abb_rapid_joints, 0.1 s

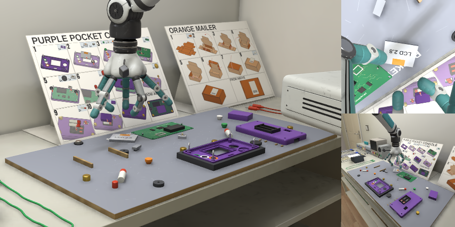R joints -32 50 76 0 53 20, 611 342 89, 0 0 -100, 98 20 0, 58, tips 0 -37 139, 113 -36 129, 22 30 138, -22 30 138, -113 -36 129. Torso joints 709. Base. Camera -617 859 424, 86 -45 -25, -46 -89 2
MoveAbsJ [-31.7,50.4,76.0,0.2,53.3,20.1], vmax, fine, tool0;
g_MoveTo 58.0;
Set_thumb [0.0,-37.0,138.5];
Set_index [112.5,-36.4,129.3];
Set_middle [21.9,29.8,138.4];
Set_ring [-21.9,29.8,138.4];
Set_little [-112.5,-36.5,129.3];
Set_torso [709.1];
Set_base [0.0,0.0,0.0];

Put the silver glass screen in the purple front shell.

MoveAbsJ [-31.6,52.9,74.5,0.1,52.5,44.9], vmax, fine, tool0;
g_MoveTo 58.5;
Set_thumb [0.0,-37.4,139.0];
Set_middle [22.2,30.0,138.5];
Set_ring [-22.2,30.0,138.5];
Set_little [-112.5,-36.4,129.3];
Set_base [-0.1,0.1,0.0];
